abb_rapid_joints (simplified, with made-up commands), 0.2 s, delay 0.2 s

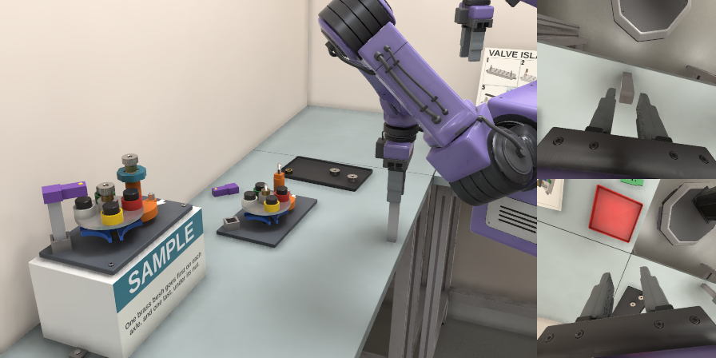R joints 136 66 72 99 -11 -144 36, 449 -349 325, 0 0 -100, -82 57 0, 40. L joints 142 23 48 129 -40 -62 121, 346 77 115, 0 0 -100, -46 89 0, 32. Torso joints 691. Base. Camera -313 1036 653, 68 -61 -41, -68 -74 -1
T_ROB_R: MoveAbsJ [135.5,65.9,72.4,98.6,-11.0,-144.0,35.9], v10, fine, tool0;
T_ROB_R: g_MoveTo 39.9;
T_ROB_L: MoveAbsJ [141.7,23.4,48.0,129.2,-39.7,-62.5,120.8], v10, fine, tool0;
T_ROB_L: g_MoveTo 32.2;
Set_torso [691.2];
Set_base [0.0,0.0,0.0];

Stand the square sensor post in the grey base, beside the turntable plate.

T_ROB_R: MoveAbsJ [135.5,66.0,72.4,98.7,-11.1,-143.9,35.9], v10, fine, tool0;
T_ROB_L: MoveAbsJ [138.5,21.8,46.4,129.5,-45.4,-58.6,122.1], v80, fine, tool0;
